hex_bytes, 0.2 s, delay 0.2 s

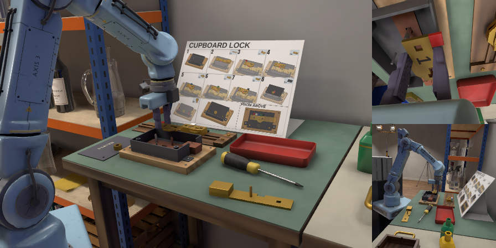R -76 292 907, 1 100 -1, 58 0 81, 29. Base. Camera 375, -2 32 95, 100 7 0

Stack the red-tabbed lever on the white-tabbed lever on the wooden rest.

7FFA56843800800800FFF800800800
